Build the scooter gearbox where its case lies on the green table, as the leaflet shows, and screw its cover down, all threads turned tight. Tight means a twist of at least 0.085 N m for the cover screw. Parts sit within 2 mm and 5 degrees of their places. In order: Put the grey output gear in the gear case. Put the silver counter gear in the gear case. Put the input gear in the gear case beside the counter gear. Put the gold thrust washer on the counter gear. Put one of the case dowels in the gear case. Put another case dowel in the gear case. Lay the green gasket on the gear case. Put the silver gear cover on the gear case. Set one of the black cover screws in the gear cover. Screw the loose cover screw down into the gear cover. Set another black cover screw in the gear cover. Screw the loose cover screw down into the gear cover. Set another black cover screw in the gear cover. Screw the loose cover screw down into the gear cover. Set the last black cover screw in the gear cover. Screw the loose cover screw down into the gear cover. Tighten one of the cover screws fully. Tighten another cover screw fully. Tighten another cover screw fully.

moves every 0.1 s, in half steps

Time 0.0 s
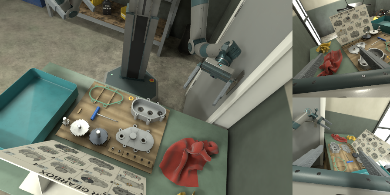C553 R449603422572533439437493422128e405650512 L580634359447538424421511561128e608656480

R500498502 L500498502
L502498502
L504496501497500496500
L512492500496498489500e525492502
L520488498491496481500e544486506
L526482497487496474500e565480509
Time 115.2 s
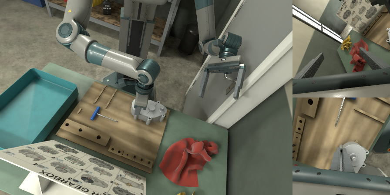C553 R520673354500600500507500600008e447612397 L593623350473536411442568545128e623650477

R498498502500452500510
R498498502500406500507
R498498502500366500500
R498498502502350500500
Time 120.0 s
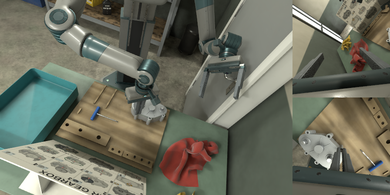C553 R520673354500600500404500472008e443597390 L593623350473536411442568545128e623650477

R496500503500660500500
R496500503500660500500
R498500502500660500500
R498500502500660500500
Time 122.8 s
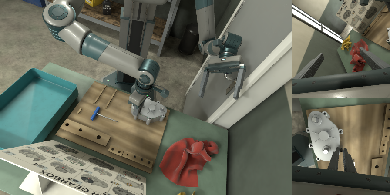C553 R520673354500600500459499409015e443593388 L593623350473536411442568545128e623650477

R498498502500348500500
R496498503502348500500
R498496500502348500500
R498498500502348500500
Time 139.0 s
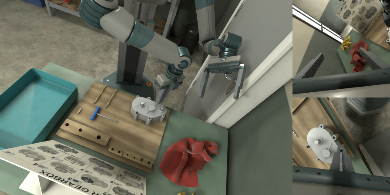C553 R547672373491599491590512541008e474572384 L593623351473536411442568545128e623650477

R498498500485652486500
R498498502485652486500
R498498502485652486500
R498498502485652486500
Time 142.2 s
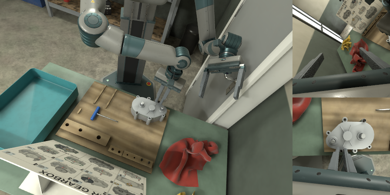C553 R547672373491599490406495534015e469595389 L593623350473536411442568545128e623650477

R498496502515342516500
R498498500515342516500
R498498500513342516500
R498498502515342514500
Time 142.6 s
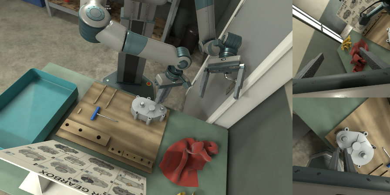C553 R547672373491599490415487450015e470588387 L593623350473536411442568545128e623650477

R496496503515342514500
R496498503515342514500
R498498502515344514500
R498498502515344516500
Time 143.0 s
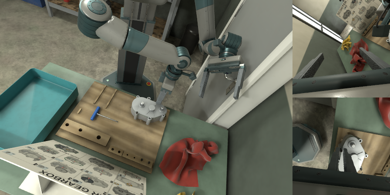C553 R547672373491599490474488404015e471583386 L593623351473536411442568545128e623650477

R498496502515344516500
R498496502515342516500
R498498500515342514500
R498498500515342514500
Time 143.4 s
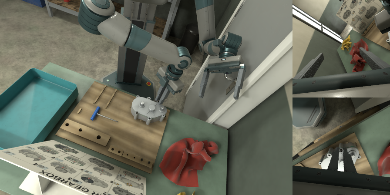C553 R547672373491599491565499424015e472578385 L593623351473536411442568545128e623650477

R498498502515342514500
R498498502513342516500
R498498502513342516500
R496498503513342516500
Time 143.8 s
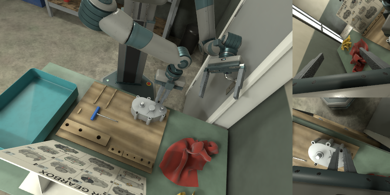C553 R547672373491599490600509500015e474574384 L593623350473536411442568545128e623650477

R498496500515344516500
R498498502515352514500
R498498502510390510500
hold
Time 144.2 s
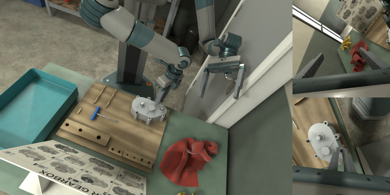C553 R547672373491599491572513568015e475571384 L593623350473536411442568545128e623650477

hold
hold
R496498501500498500500
hold
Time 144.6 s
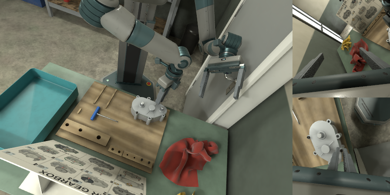C553 R547672373491599490567513573015e475571384 L593623350473536411442568545128e623650477

hold
R498498502
R498498502498522498485
R498498502495564495500
R498498502490608490500
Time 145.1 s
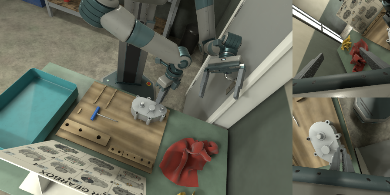C553 R547672373491599490574513566008e475571384 L593623351473536411442568545128e623650477

R498498502487638486500
R498498502485650484500
R498498502485656484500
R498498502485656484500
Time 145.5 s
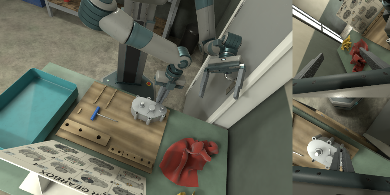C553 R547672373491599490599508494008e474574384 L593623350473536411442568545128e623650477

R498498502487658484500
R498498502487658484500
R498498502487658484500
R498498502485658484500
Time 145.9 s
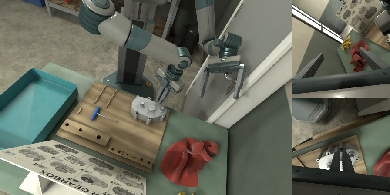C553 R547672373491599491560498420008e472578385 L593623350473536411442568545128e623650477

R498500502485658484500
R498500502483658485500
R498500502483658485500
R498500502483658485500e493530507
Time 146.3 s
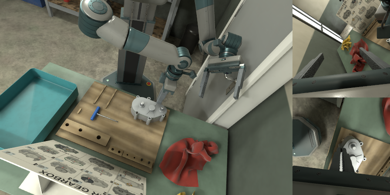C553 R547672373491599491477489403008e471583386 L593623351473536411442568545128e623650477

R498500502485656484500
R498500502485656484500
R498500502485656484500
R498500502485658484500
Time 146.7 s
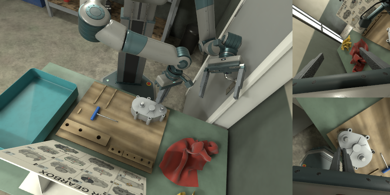C553 R547672373491599491411488456008e470588387 L593623350473536411442568545128e623650477

R498500502485658484500
R498500502485658484500
R498500502485658484500
R498500502485658484500
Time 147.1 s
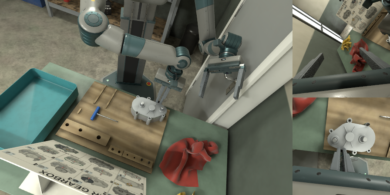C553 R547672373491599490408496540008e469595389 L593623350473536411442568545128e623650477

R498500502485658484500
R498500502487640486500
R498500502492596489500
hold
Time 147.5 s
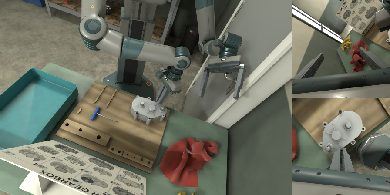C553 R547672373491599490457505590008e469602392 L593623350473536411442568545128e623650477

hold
hold
hold
R498500502505452505510
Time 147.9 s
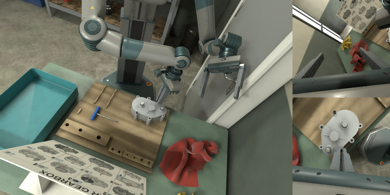C553 R547672373491599491470506595008e469603393 L593623351473536411442568545128e623650477

R498500502508404509507
R498498500512362512500
R498496500513348514500
R496496501513344516500
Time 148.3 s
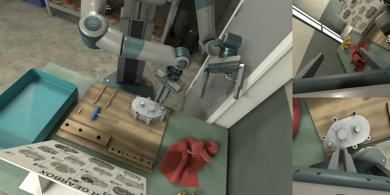C553 R547673373491599491428500570015e469598390 L593623350473536411442568545128e623650477

R498498502513342516500
R498498502515342516500
R498498502515342514500
R496498501515344514500
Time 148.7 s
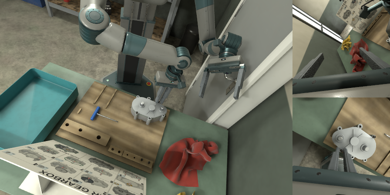C553 R547673373491599490401490491015e470590388 L593623351473536411442568545128e623650477

R498498502515342514500
R496496503515342516500
R498496502515342516500
R498496502515344516500
